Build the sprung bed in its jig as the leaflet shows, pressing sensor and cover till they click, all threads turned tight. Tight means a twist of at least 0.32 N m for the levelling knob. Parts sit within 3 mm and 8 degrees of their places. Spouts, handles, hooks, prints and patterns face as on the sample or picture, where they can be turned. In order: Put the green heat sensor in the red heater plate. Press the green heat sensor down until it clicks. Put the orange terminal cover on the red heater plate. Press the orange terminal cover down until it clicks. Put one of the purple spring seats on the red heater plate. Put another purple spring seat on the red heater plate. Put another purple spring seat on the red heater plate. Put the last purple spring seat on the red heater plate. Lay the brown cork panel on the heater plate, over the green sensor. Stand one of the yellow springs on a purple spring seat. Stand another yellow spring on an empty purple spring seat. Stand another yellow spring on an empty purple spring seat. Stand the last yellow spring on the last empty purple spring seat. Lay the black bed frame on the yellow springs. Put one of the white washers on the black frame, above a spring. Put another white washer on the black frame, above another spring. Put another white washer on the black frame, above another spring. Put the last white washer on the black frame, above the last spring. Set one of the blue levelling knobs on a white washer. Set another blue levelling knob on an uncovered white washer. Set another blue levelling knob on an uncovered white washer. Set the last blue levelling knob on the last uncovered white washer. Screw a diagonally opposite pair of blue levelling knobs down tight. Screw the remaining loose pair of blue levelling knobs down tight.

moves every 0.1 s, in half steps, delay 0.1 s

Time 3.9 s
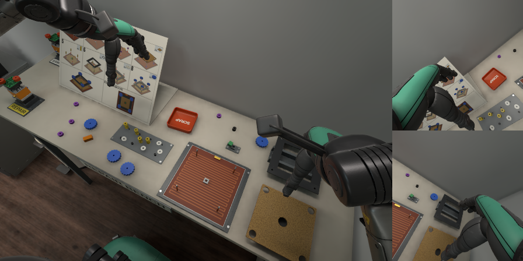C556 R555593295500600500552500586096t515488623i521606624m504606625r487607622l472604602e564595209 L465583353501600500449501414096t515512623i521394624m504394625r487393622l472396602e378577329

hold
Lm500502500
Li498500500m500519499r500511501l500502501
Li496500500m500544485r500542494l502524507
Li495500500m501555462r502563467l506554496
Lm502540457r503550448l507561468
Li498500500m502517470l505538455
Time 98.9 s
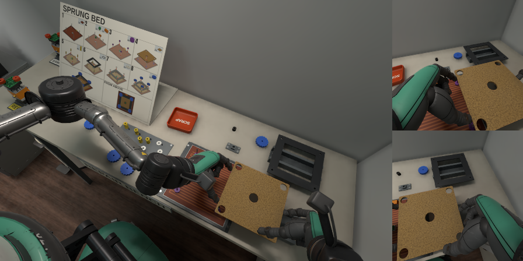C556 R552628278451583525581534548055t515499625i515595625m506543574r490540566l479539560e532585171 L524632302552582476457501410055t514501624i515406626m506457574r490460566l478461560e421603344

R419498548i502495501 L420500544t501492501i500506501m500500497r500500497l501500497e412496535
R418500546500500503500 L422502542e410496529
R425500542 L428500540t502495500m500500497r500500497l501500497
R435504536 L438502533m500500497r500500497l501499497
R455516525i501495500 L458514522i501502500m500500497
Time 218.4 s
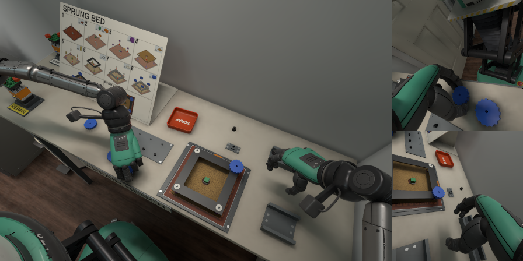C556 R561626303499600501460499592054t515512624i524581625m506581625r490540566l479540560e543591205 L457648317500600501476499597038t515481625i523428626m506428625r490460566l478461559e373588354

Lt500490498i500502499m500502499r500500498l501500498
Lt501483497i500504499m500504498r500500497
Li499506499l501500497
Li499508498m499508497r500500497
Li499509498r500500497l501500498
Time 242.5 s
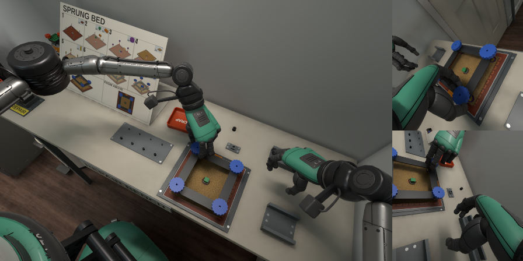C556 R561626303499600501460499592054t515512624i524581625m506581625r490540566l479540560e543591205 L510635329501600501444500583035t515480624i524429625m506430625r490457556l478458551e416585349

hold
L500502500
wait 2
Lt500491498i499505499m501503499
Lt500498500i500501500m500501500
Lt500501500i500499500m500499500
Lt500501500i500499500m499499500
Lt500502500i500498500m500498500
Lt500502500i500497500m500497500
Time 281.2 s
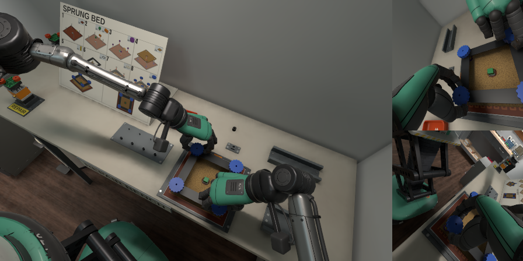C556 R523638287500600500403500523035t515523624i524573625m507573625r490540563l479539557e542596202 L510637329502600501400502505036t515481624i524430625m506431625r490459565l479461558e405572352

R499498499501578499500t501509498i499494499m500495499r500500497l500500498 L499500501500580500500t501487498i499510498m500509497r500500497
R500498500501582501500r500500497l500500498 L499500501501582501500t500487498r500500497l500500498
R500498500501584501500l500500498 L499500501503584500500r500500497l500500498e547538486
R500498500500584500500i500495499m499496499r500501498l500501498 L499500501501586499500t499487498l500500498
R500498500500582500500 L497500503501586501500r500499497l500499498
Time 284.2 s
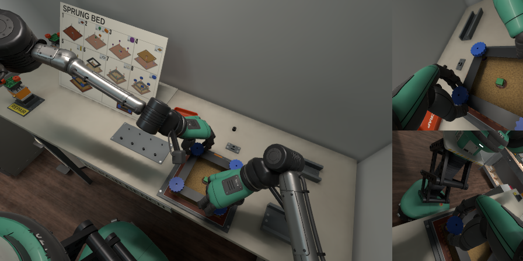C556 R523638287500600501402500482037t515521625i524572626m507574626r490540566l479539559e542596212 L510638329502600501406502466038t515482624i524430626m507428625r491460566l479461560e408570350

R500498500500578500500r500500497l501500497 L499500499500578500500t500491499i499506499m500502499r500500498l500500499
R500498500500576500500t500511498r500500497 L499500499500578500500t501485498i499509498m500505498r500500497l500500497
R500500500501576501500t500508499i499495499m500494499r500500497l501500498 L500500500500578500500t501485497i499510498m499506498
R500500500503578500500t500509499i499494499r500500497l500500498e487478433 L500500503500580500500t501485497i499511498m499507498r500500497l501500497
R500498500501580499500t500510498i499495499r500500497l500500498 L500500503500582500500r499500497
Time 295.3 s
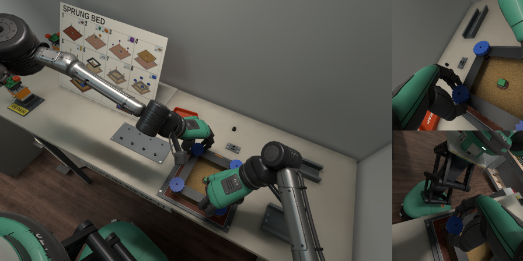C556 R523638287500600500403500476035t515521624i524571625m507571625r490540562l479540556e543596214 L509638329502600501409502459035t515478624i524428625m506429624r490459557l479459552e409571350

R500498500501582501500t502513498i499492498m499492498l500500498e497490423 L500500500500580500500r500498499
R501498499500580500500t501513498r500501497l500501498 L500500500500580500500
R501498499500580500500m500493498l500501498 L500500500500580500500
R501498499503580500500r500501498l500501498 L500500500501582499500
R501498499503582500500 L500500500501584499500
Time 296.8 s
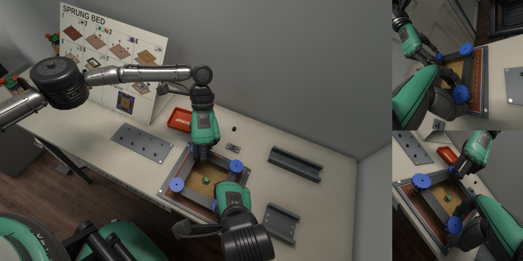C556 R523638287500600501505499600038t516519624i525573625m506572625r490541557l478541552e536589178 L509638329502600500487500599039t516480624i524426625m506427624r490457556l478458551e427589342

R499500501500420500500t500495500i500505500m500507500r500500503l501500501 L499500501500420500500t499505500i500494500m500495500r500501502l500501503
R499498501500416500500r500499504l501497503e516502537 L500500500499416499500r500502506
R500500500500416500500i499503500l501498505 L500498500499416499500t499503500i500499500m500498501r500501504l501502506
R500498500500416500500m500501500r500500505l500500504 L500498500499416499500m501499501r500501503
R500500500500416500500l500500503 L499498499499418499500r500500502l500500503e460448510
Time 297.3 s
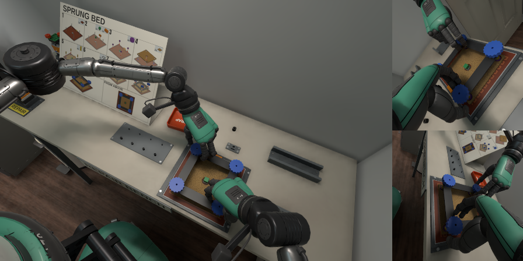C556 R523638287500600500441500581050t515514624i524578625m506580625r491540561l479539555e539590185 L509638330502600501427501568049t515485624i524420625m506421625r490459560l478460555e410586351

R500500500500418500500r499501503 L499500499499420499500l500500502
R500500500500422500500r500500502l500500502 L500500500499420499500r500500502
R500500500500424500500t499500500r500500502l501500502 L500500497497422500500r500500502e499466496
R500498500500422500500t499501500m500499500 L501500499497422500500t500499500r500501503l500500501e510490496
R500500500499420499500t500506500i500498500m500497499r499500500 L500500500499418499500t500494500i500502500m500503500
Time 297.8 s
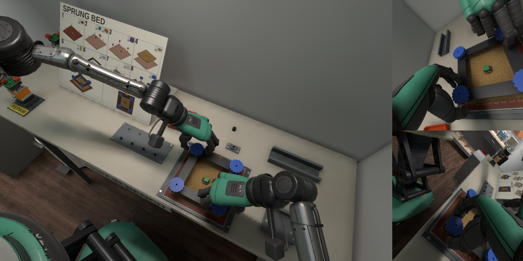C556 R523638287499600501402499520050t515514624i524579625m506580625r490540565l478539559e542594203 L509638329502600501400502502050t515485624i524421625m507421625r490459563l478461559e404573352

R501500501499426499500t500504500i500496500m500496500 L501498501500422500500t500490499i499505500m499505499r500500498l501500498
R501500501500440500500t500505500i500495500m500495500 L501498501500438500500t501486498i499507499m499507498r500500497
R500500500500464500500t500504500i500495500m500496500 L501498499500464500500t501487498i499507500m500507499r500500497
R499500499499496499500t500504500i500495500m500495500r501500500 L501498499500496500500t502487498i500506499m500506499r500500497l501500498
R500500500500528497500t499500500i500495500m500495500 L503498500501526501500i500506500l500500498e487496504
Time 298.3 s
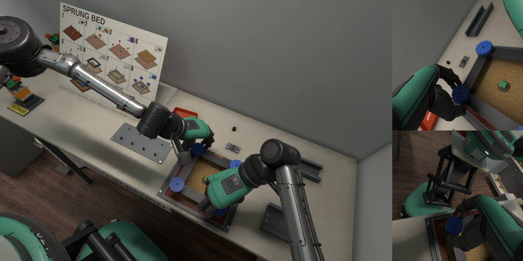C556 R523638287499600501407499463039t515520624i524574625m506574625r489540566l479539559e542596217 L509638329502600500415502447036t514478624i523427625m506427624r490460563l479461557e410573350

R500500500501558499500t500499500i500501500m500495500e503492451 L503498500501556501500t502487498i500507499m500505499r500500497l500500498
R501500499500576500500t501501500i500499500m501500500 L501498499500576500500t502486497r500500497l500500498
R501500499500580500500t501508499i499496499m500498499r500500499l500500499 L501500499500582500500m500505499l500499498
R501500499500580500500t501513498i499493499m500495498r500500497l500500498 L502500496500582500500t498486497r500499498l500499498
R500498497501580501500t501514497i499493499m499493498l501500497 L502500490500582500500t498487497l500499498
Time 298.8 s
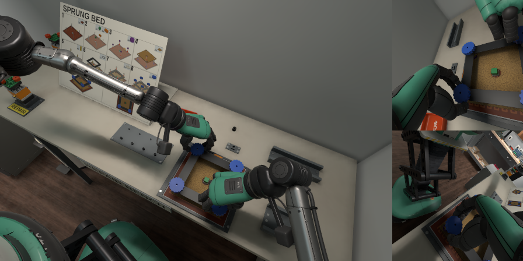C556 R523638287500600500401500512037t515520624i524572625m507571625r490540566l479539559e543595205 L509638331502600502400502494035t518478624i521426625m506430624r490460558l479460554e404574352

R500498497503580500500t501512498m500495499r500500497 L501500486499584501500
R500498497503582500500t500513498i499493499m500495499r499500497l501501497 L498500480497586503500t501489498i503510499m500502500r499499499
R499498496503584500500 L494500476497588503500l500499499
R497498497501584499500t499515497i499492498m500495498r500500497l500500498 L490500471497590503500t500493499i505510499m500502500r500499499e557536482
R496498496501584499500l500500498 L488502473498592504500t501494498i504510498m500502500r500498499e566524474
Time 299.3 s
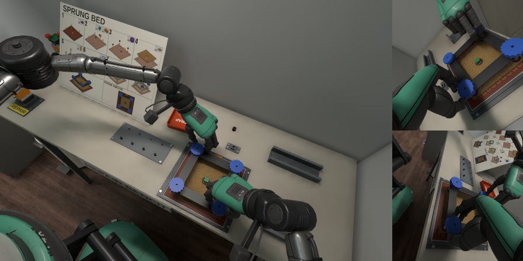C556 R523638288500600500435500576034t516521625i524571626m506570625r490540561l479540555e539592186 L511638333503600503420501560021t515468623i519428625m506435623r490459557l478459552e408585352

R497498497500584500500r500501497l500500498 L488502484498590504500e575516466
R497498497501580501500t501510498i499494499m500495499r500500498 L485502490498584504500t506496499i501507499r500499500
R496498498501564499500t501502500i500498500m500498500r500500501l500500501 L482502492500568506500t503498500i500501500m500499500r500501500
R496498498501542499500t500499500i500501500m500501500 L482500495501546504500t502500500i500499500
R497498500500510500500t500498500i500501500 L485500498500514503500t503501501i500498500m500498500r500501500
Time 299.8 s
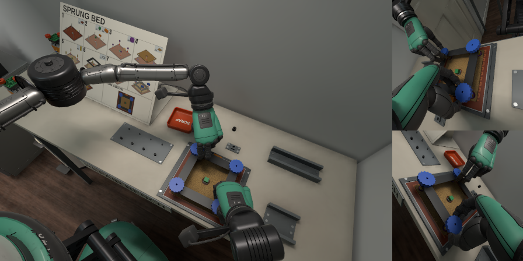C556 R523638287500600501500499600035t515522624i524572626m507571625r490540558l479540553e536589178 L511638330504600501481500598022t504468622i522428626m505436623r490457556l478458551e427589343

R497498500500480500500t500498500i500502500m500502500 L487500501500482503500t505501501i500498500m500497500
R494498500499448499500t501497500i500502500m500502500 L487500501500450503500t505502501i500497500m501497500e446496533
R494498500499428499500t500494500i500506500m500507500r500500501l500500501 L487500501499426501500t507509501i500494500m501493500r500501502l500501501e423492544
R497498500500418500500r500500503l500499503e513502529 L490500501497416500500t511516502i501492500m501488501r500501504l500502504e418488541
R499498501500416500500t500497500i499503500r500500504l500499504 L493500498497416500500t514516502i502496500m501487502r500501503l500501503e428482531
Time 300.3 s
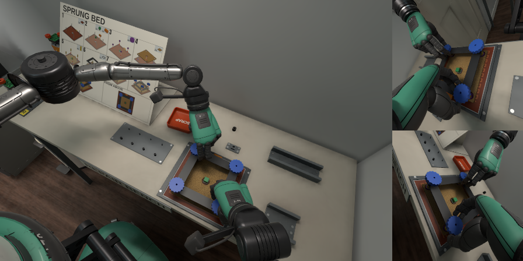C556 R523638287500600500475500597043t515517624i524576626m507575625r490540560l479540554e536590180 L510638330503600502458499591032t504473622i521423626m506430624r490459557l478459551e419588347

R500498500500416500500r500500504l500500504 L497498497497416500500t507509501i502500500m501492501r500501506l501501505
R500500500500416500500l501500502 L500500497497416500500t502502501i501503500m500498501l501501504
R503500500500418500500r500500502l501500501 L500502500497418500500t499498500m500502500r500500504l501501504e466450507
R501498501500420500500l500500501 L500500500499420499500t499498500r500500502
R500500500500422500500 L500502500499422499500r500500502
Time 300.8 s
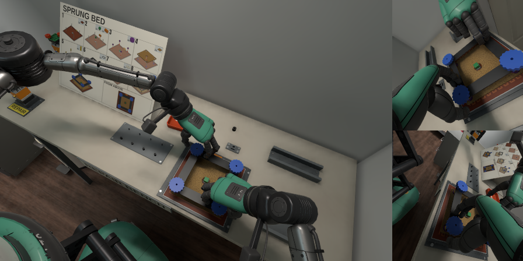C556 R523638287500600501415500553050t515514624i523579626m507579625r491540565l479539559e541593193 L509638330502600501407501537052t515487625i524420626m506419625r490460564l479461558e405580353

R500500500500422500500t500502500i500498500m500498500 L499502499499422499500t500499500i500502500m500502500l500500501e504478496
R500500500500422500500t501504500 L500500500497420500500t500498500
R501500501499420499500t500501500i500499500m500499500e501500572 L501500501499418501500t500493499i500504499m500504499r500499499l500500499
R501500501499432499500t500504500i500498500m499498500 L501500501500430500500t501487499i499506499m500506499r500500497l501500497
R500500500499450499500t500501500i500499500m500499500 L501498499501446499500t500500501i499500500m500501500r500500501l500500501
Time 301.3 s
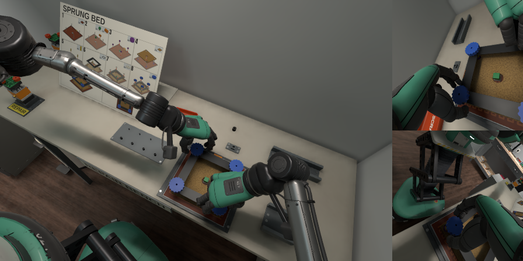C556 R523638287499600501401500483046t515516624i523577626m507578625r490540566l478539560e543595212 L509638329502600500406502467046t515483624i524423625m506422625r490460566l479461559e407573351

R499500499500472500500 L501496499500468500500t500503501i500498501
R500500500500488500500t500499500 L501498499t501504500l500500502
R500500500
hold
hold
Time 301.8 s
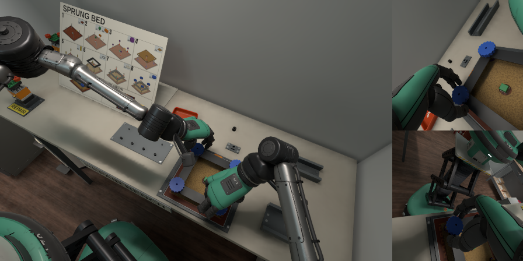C556 R523638287499600500409500459044t515517625i523576626m507576625r490540566l478539560e542595218 L509638329502600501417502444045t515483624i524423626m506423625r490460566l479461560e411572350

hold
Rt500505500i500495500m500496500 L499498499t500495500i500506499m500504500
Rm500495500 L500496497t500494500m500505500
Rt500505500i500495500m500495500 Li500506500
R499500499500504500500t500499500i500494500m500495500 L500498500500504500500t500499500i500499500m500505500
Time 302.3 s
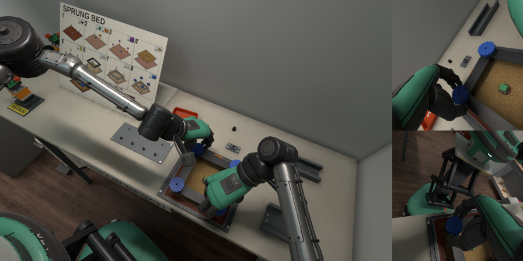C556 R523638287499600500409500459038t515520625i523573626m507573625r490540566l478539560e542595218 L509638329502600501417502444038t515480624i524427625m506427625r490460566l479461560e411572350

R499500499500524500500t500506499i500496499m499498499 L499498499501524499500i500501500m499500500
R501500499500544500500t502519496i499492498m499493498r500500498l501501498 L499498499501544499500t501488498i499506499m500504499r500500498l500500499
R501500499500556500500t503531491i498488496m499488495r500500497 L500500500500554500500t501478495i499511498m500509497r500500497l501500497
R500500500500558500500t504532490i498485496m500486495l501500497 L500500500500558500500t500481496i499510498m500509497
R499500499500556500500t504532490i498484496m500485495r500500497l500500498e501490448 L500498500501558501500t500479495i499511498m500510497r500500497l501500497e481504504
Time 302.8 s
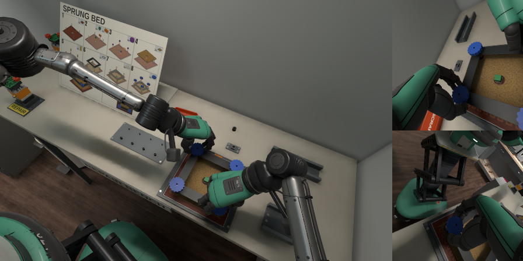C556 R523638287500600500400500491034t514522624i523571625m506571625r491540564l479540558e543596212 L509638329502600501404502473034t516478624i524428625m506429625r490460564l479461558e407574351

R499498499500556500500r499500497l500500498 L500498500501558501500t501477493i499511497m500510496r500500497l501500497
R499498499500556500500l500500498 L500498500500558500500i499512497
R500500500501556499500t504528491i499486496m499486495r500500497l501501498 L500498500499556499500t501476493m500511496r500500497l500500498
R500500500503556500500t503522494i499489497m499489497l500501498 L500498500501556499500i498512497l500500498
R500500500501558501500r500501497l500501498 L500498500501558499500t501475493r499500497l500500498
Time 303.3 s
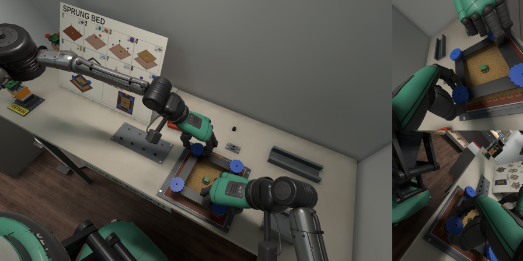C556 R523638287500600500409500542034t515522624i524570625m506571625r490540560l479540554e542594198 L509638329502600500403502524034t516478624i524429625m506429625r491460560l479461554e404578353

R500498500500558500500l500500498 L500498500501560501500l500499498
R500500500500556500500l500501498 L500498500501558501500t501474492i498513497r500499498e529526493
R500500500500556500500 L499498499501558499500t501473492m500512496l500499499
R499498499500556500500r500501499l500501499 L499498499501558499500l500499499
R499500499500556500500 L500498500500558500500t501472491i498514496r499499499
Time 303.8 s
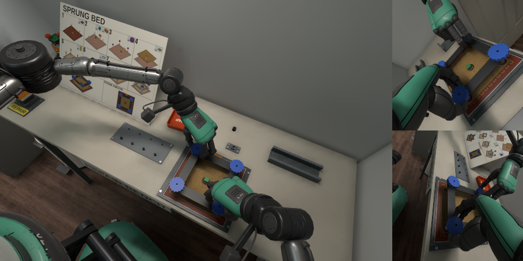C556 R523638287500600500442500582034t515522624i524571625m506571625r490541557l478542552e539591186 L509638329503600501428501570034t516477624i524428625m506429625r491459557l479460552e409586352

R500500500500558500500 L500498500501558501500l500499499e549508479
R500498500500558500500r499501499 L500498500503558500500m500513495r499498499
R500498500500558500500 L500498500503556500500t501471490i499515496
R500500500500556500500 L499498499501556501500
R500500500500554500500 L499498499501554501500
